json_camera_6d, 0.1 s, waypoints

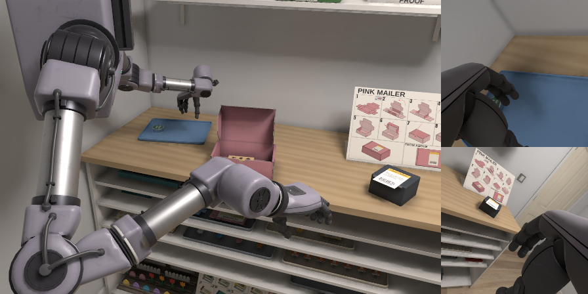R 163 159 808, 25 76 60, 76 -54 36, 52, tips 15 13 124, 24 80 126, 5 80 125, -14 81 121, -35 81 109. L -135 -152 1730, -1 90 44, 69 33 -65, 72, tips 15 -3 125, 24 -90 126, 5 -90 125, -11 -40 66, -27 -38 59. Base. Camera 1593, 1 -90 -44
{"right": {"position": [0.163, 0.159, 0.808], "rotation": [-0.599, -0.367, 0.712, 0.760, -0.542, 0.359], "gripper": 0.052, "thumb": [0.015, 0.013, 0.124], "index": [0.024, 0.080, 0.126], "middle": [0.005, 0.080, 0.125], "ring": [-0.014, 0.081, 0.121], "little": [-0.035, 0.081, 0.109]}, "left": {"position": [-0.135, -0.152, 1.730], "rotation": [0.726, -0.293, 0.622, 0.688, 0.328, -0.648], "gripper": 0.072, "thumb": [0.015, -0.003, 0.125], "index": [0.024, -0.090, 0.126], "middle": [0.005, -0.090, 0.125], "ring": [-0.011, -0.040, 0.066], "little": [-0.027, -0.038, 0.059]}, "base": [0.000, 0.000, 0.000]}

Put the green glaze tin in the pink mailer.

{"right": {"position": [0.163, 0.159, 0.808], "rotation": [-0.596, -0.370, 0.712, 0.761, -0.542, 0.355], "gripper": 0.051, "thumb": [0.015, 0.014, 0.125], "index": [0.023, 0.079, 0.126], "middle": [0.005, 0.080, 0.125], "ring": [-0.014, 0.081, 0.121], "little": [-0.036, 0.081, 0.109]}, "left": {"position": [-0.136, -0.152, 1.730], "rotation": [0.726, -0.293, 0.622, 0.688, 0.328, -0.648], "gripper": 0.071, "thumb": [0.015, -0.003, 0.125], "index": [0.024, -0.090, 0.126], "middle": [0.005, -0.089, 0.125], "ring": [-0.011, -0.040, 0.066], "little": [-0.027, -0.038, 0.059]}, "base": [-0.006, -0.014, 0.174]}
